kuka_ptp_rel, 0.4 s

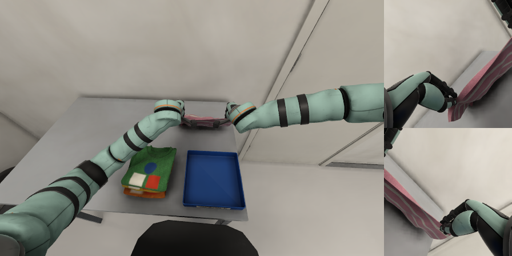R joints 95 50 -102 110 51 -76 129, 557 -108 157, 26 0 -97, 96 -1 26, 0, tips 13 37 104, 20 42 106, 4 35 104. L joints 44 24 -35 107 37 -104 82, 556 92 157, 26 1 -97, -97 0 -26, 0, tips 13 -33 104, 21 -41 105, 4 -40 105. Torso joints 272. Base. Camera 124 6 596, 64 6 -77, 8 -100 -1

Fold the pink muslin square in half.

R: PTP_REL {A1 -4.36, A2 0.01, A3 -0.71, A4 6.43, A5 -2.99, A6 -6.87, A7 6.99}
L: PTP_REL {A1 -6.86, A2 -0.05, A3 -2.73, A4 6.05, A5 -4.41, A6 -0.94, A7 2.41}
